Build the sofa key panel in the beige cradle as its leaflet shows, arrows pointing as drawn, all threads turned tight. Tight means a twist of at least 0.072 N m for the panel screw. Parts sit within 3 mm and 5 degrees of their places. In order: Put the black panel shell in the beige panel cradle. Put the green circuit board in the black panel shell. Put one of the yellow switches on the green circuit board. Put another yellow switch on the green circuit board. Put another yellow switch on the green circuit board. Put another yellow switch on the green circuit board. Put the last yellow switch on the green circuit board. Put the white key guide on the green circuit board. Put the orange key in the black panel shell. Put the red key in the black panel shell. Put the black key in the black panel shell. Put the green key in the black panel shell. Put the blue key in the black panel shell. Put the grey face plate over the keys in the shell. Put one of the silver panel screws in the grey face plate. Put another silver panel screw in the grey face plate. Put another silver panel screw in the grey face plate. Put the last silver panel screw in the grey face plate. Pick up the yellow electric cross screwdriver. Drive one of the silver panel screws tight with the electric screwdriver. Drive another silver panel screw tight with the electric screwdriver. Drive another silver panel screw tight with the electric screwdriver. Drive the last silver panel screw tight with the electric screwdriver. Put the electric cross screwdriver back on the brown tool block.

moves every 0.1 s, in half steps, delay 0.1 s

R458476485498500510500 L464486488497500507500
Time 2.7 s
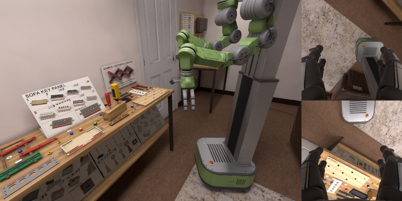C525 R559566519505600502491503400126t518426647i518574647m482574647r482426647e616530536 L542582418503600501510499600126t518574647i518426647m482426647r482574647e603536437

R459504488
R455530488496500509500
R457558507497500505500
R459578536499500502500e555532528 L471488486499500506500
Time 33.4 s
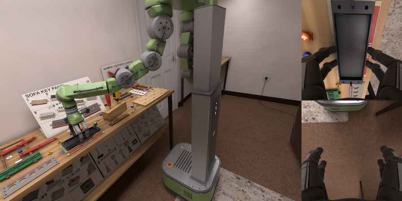C525 R619674564501600500421501562126t518426647i518574647m482574647r482426647e577571516 L389616404503600492578493438064t518540643i518460644m482460644r482540643e468545426

hold
L508502497
L508506497
L511504501
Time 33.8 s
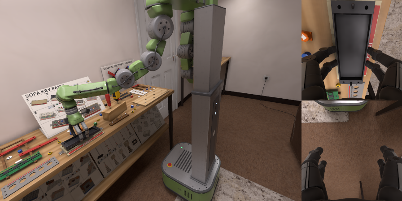C525 R619674564501600500421501562126t518426647i518574647m482574647r482426647e577571516 L388617404503600492578493438064t518540643i518460644m482460644r482540643e467545426

L515502505502502501500
L514502504503502499500
L513506501504500495500
L513506501504500495500
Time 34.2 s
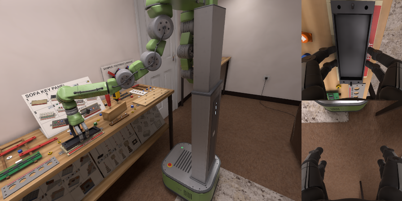C525 R619674564501600500421501562126t518426647i518574647m482574647r482426647e577571516 L389618405504600494578493438064t518540643i518460644m482460644r482540643e467545426

L511504505
L508500502506500507500
L512502499510500511500
L512504497507500508500
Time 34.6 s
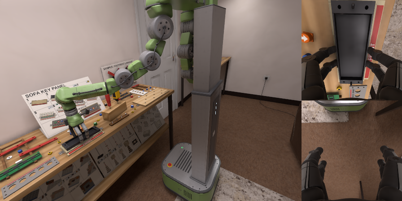C525 R619674564501600500421501562126t518426647i518574647m482574647r482426647e577571516 L388618405502600497578497438064t518540643i518460644m482460644r482540643e467545425

L512506497503500504500
hold
hold
hold
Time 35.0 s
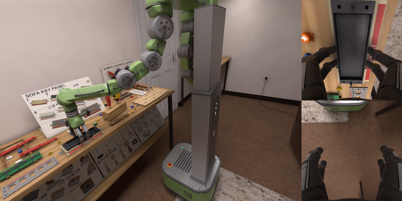C525 R619674564501600500421501562126t518426647i518574647m482574647r482426647e577571516 L388619405499600500578500438064t518540643i518460644m482460644r482540643e469547424

Lt500492499i500513498m500513498r500487498
Lt500501500i500501500m500501500r500499500
Lt500501502i500499502m500499502r500501502
Lt500501503i500499503m500499503r500501503
Lt500501503i500498502m500498502r500501503
Lt500502501r500502502
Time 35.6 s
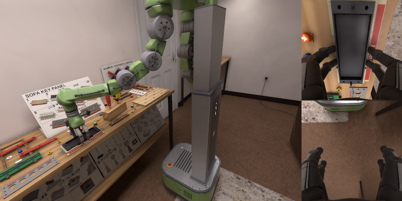C525 R619674564501600500421501562126t518426647i518574647m482574647r482426647e577571516 L388619405499600500578500437069t518543646i518457646m482457647r482543646e469547424

Li500498500
Lt500501500
Li500499500
L510500498
hold
hold
hold
hold
Lr500502501
hold
hold
hold
hold
hold
Lr500502500
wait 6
Lr500503500
hold
hold
hold
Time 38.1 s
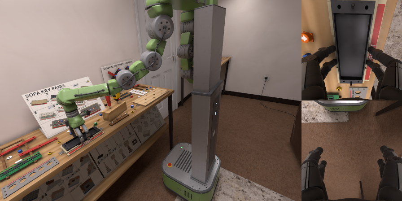C525 R619674564501600500421501562126t518426647i518574647m482574647r482426647e577571516 L388619405500600499578500437072t518544646i518456646m482457647r482545646e469547424

hold
hold
Lr500501500
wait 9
Lr500501500
Lr500501500
Lr500500499
Lr500499500
Lr500499500
hold
hold
L509488500r500500501
L509466500
L510446498t500501500m500499500
L510442498t500501501i500499500m500498500r500501500
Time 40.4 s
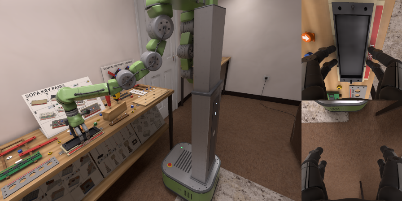C525 R619674564501600500421501562126t518426647i518574647m482574647r482426647e577571516 L388617405500600499578500437072t518544646i518456646m482457646r482545647e469546425

L510456498t500502501
L508478497i500498500m500498500
hold
hold
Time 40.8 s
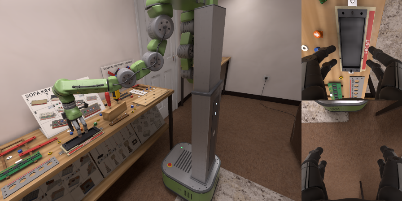C525 R619674564501600500421501562126t518426647i518574647m482574647r482426647e577571516 L389607405499600499578500437075t518546647i518455646m482455647r482545647e470544424

hold
hold
L513470506503518499500t500497499i500503498m500503498r500498499
L515442511504534497500t500492493i500509491m500509491r500492492
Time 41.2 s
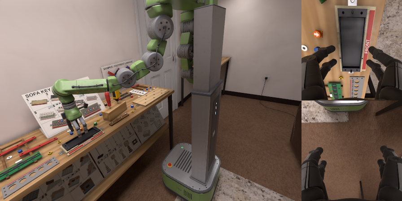C525 R619674564501600500421501562126t518426647i518574647m482574647r482426647e577571516 L389607405500600500577500436076t518546647i518454646m482454646r482546647e470544425

L516430514504542495500t500489488i500513485m500513484r500488486
L515434516503542493500t500488485i500512486m500512486r500488485
L514444513503534495500t500490490i500510492m500510492r500490490
L513460510502524496500i500503497m500503498r500492496
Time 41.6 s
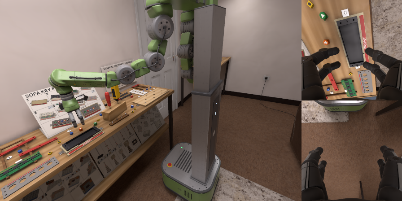C525 R619674564501600500421501562126t518426647i518574647m482574647r482426647e577571516 L390593408503600502555500417048t518533633i518469632m482469632r482532633e469537425

L513480506i500504500m500505500r500497499
L511492501503504499500t500497500i500504500r500496500
Lt500502503i500503499m500503499r500497499
L508502497t500498500i500502500m500502500r500498500
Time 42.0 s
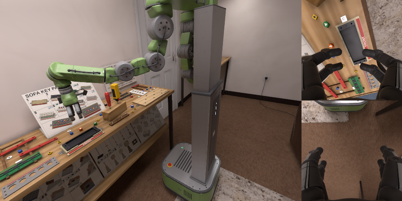C525 R619674564501600500421501562126t518426647i518574647m482574647r482426647e577571516 L391588409504600502548500412038t518528631i518474631m482474631r482526631e469535425

Lt500497499
hold
Lt500498499 B501505500
B502512500
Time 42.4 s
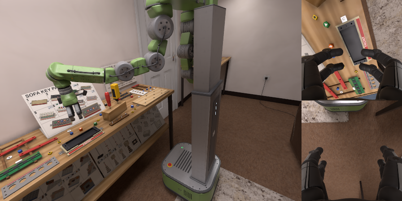C525 R619674564501600500421501562126t518426647i518574647m482574647r482426647e576571516 L390589409504600503548500412034t518525631i518475631m482475631r482525631e468535425

B503522499
B504530499
B505538499
B506545499
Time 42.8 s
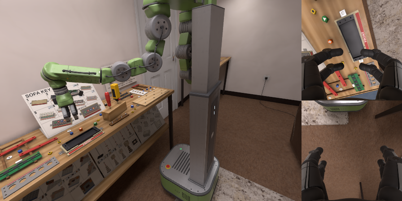C525 R613674558500600499421501562126t518426647i518574647m482574647r482426647e568571508 L383588403504600502548500412034t518525631i518475631m482475631r482525631e460535417

B508551498
B508555498
B508557498
B509560498
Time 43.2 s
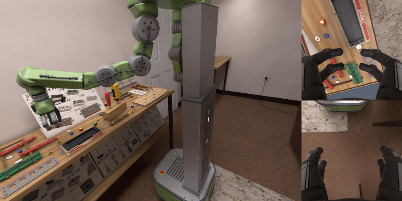C525 R599674544501600500422501562126t518426647i518574647m482574647r482426647e556571496 L369589390504600503548501412034t518525631i518475631m482475631r482525631e447535405

B509561498
B509560498
B508558498
B508555498
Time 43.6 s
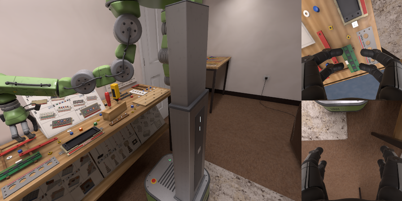C525 R578674523501600500422501563126t518426647i518574647m482574647r482426647e533571474 L347589371504600503547501412034t518525631i518475631m482475631r482525631e424535384

B507550498
B506544498
B505537499
B504530499
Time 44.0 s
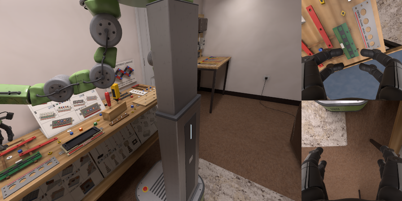C525 R563674508501600500422501563126t518426647i518574647m482574647r482426647e519571460 L331589357504600503547501412034t518525631i518475631m482475631r482525631e410535371

B503522499
B502513500
hold
hold
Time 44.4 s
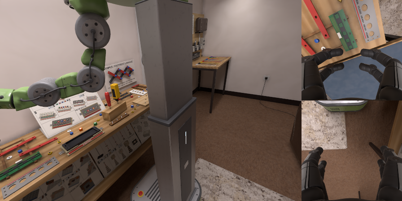C525 R557674502501600500422501563126t518426647i518574647m482574647r482426647e515571456 L325589352504600503547501412034t518525631i518475631m482475631r482525631e405535367

L512496499
L510496498
L507502494
L507506494
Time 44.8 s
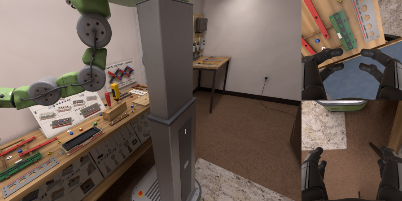C525 R558674503500600500422501563126t518426647i518574647m482574647r482426647e515571456 L326588353504600502547500412034t518525631i518475631m482475631r482525631e405535367

hold
hold
hold
R507504499 L514512507501520498500
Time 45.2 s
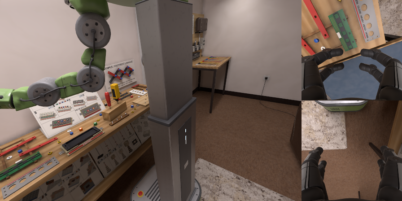C525 R558674503501600500422501563126t518426647i518574647m482574647r482426647e514571456 L326589352504600503547501412034t518525631i518475631m482475631r482525631e405535367

L517526515503542495500
L517536521502556492500
L514536522501562494500
L515538525499566493500
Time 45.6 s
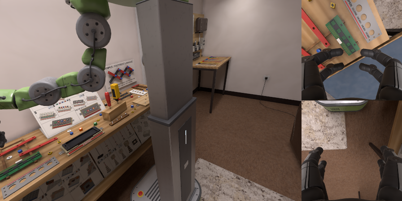C525 R558674503501600500422501563126t518426647i518574647m482574647r482426647e514571456 L327593355508600502523500403034t518525631i518475631m482475631r482525631e404535368

L521542525500568491500
L522540524497568492500
L518536522496564494500
L519534520495558496500
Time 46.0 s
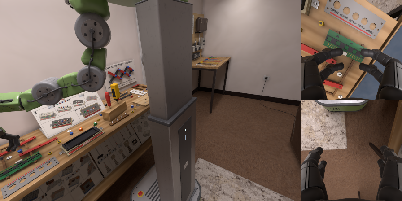C525 R558674503501600500422501563126t518426647i518574647m482574647r482426647e514571456 L330604361515599495467500406034t518525631i518475631m482475631r482525631e404537374

L519530516497550496500
L519526511496534498500
L520522509498520499500
L518512504500510500500
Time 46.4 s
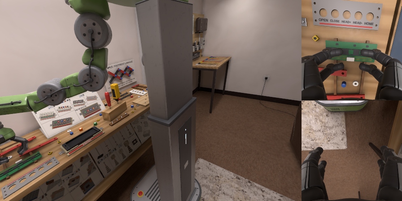C525 R558674503501600500422501563126t518426647i518574647m482574647r482426647e514571456 L331610365516598488440500420034t518525631i518475631m482475631r482525631e405539376

hold
L516500499499500502500
hold
hold
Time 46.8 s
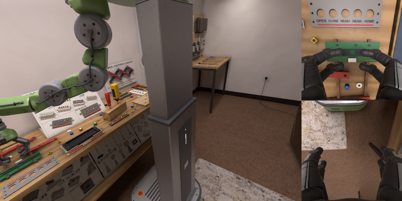C525 R558674503501600500422501563126t518426647i518574647m482574647r482426647e514571456 L331612365516598487437500423034t518525631i518475631m482475631r482525631e405540377

hold
hold
hold
L517502497
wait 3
L519526498500498500500
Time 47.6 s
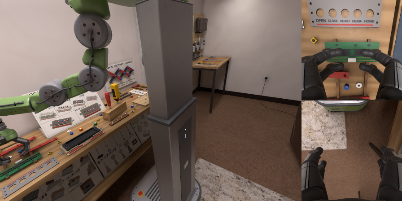C525 R558674503501600500422501563126t518426647i518574647m482574647r482426647e514571456 L331612365516598487437500422034t518525631i518475631m482475631r482525631e405540377

L519548498500496500500
L519548498
L517532497
L519518498
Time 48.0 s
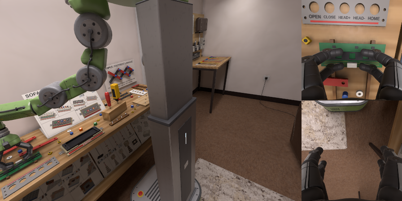C525 R558674503501600500422501563126t518426647i518574647m482574647r482426647e514571456 L331621365517598487438500421034t518525631i518475631m482475631r482525631e404543377

hold
L522502499
Lt500498500i500503500m500503500r500497500
Lt500492500i500509500m500509500r500491500
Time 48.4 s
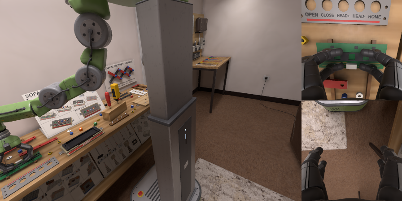C525 R558674503501600500422501563126t518426647i518574647m482574647r482426647e514571456 L331621365516598487438500421034t518525631i518475631m482476631r482525631e404543377

Lt500497500i500503500m500503500r500497500
L522504499t500498499i500504498m500504498r500496498
Lt500497497i500506496m500506496r500494496
Lt500495498i500508496m500508496r500492496
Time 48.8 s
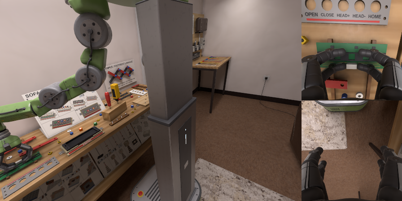C525 R558674503501600500422501563126t518426647i518574647m482574647r482426647e514571456 L331621365516598487438500421024t518521630i518480630m482481630r482520630e404543377

hold
Li500504499m500507498r500493498
hold
hold
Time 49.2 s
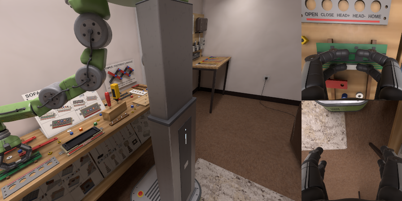C525 R558674503501600500422501563126t518426647i518574647m482574647r482426647e514571456 L331621365516598487438500421012t518516629i518487627m482482629r482518629e404543377

Lm500507497
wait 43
L524504500
hold
hold
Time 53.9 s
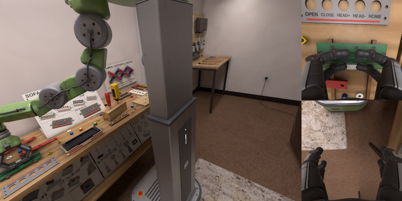C525 R558674503501600500422501563126t518426647i518574647m482574647r482426647e514571456 L331621365516598487438500421011t518515629i518488627m482482630r482518630e404543377

hold
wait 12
L523490498
L522474499
Re502502490 L522462501e457462517
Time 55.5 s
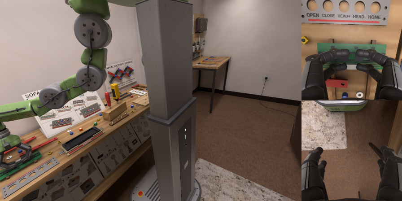C525 R558674503501600500422501563126t518426647i518574647m482574647r482426647e514571456 L331619365516598487438500421011t518515629i518488627m482482630r482518630e404543377

L526456506
L532450517
L535448525
L537456529
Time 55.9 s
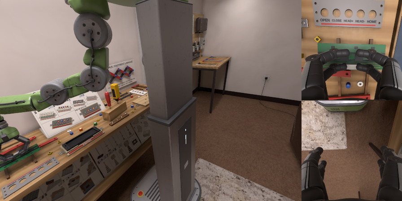C525 R558674503501600500422501563126t518426647i518574647m482574647r482426647e514571455 L333608369516598487438499422011t518515629i518488627m482482630r482518630e408539378

L538466527501500498500
L536478523
L532484517
L528496506
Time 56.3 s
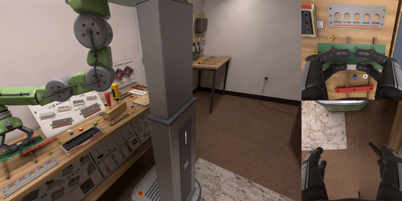C525 R558674503501600500422501563126t518426647i518574647m482574647r482426647e514571455 L336601374516598487438499422011t518515629i518488627m482482630r482518630e411537380

hold
hold
L519504498
L519504498
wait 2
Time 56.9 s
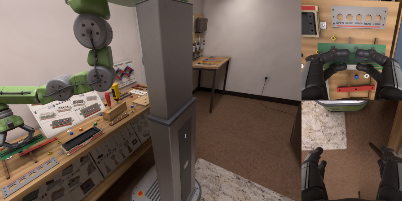C525 R558674503501600500422501563126t518426647i518574647m482574647r482426647e514571456 L337600375516598487438500422011t518515629i518488627m482482630r482518630e412537381

hold
B499499500
B492492500
B481482500
B470471500
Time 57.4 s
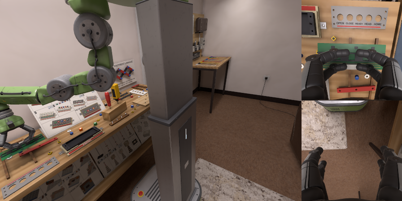C525 R560673503501600500422501563126t518426647i518574647m482574647r482426647e519571456 L338602375517598487438500422011t518515629i518488627m482482630r482518630e417537381

B463465500
L538492500 B459462500
L532500497 B461463500
B467468500
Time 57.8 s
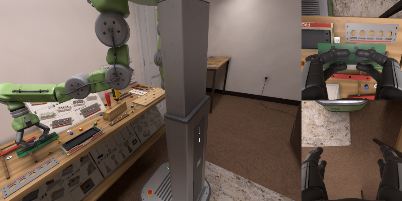C525 R580674504500600500422500563126t518426647i518574647m482574647r482426647e536571458 L359600376516598487438500422011t518515629i518488627m482482630r482518630e434537382

B477478500
L502516496 B488489500
L498516495
L498512495
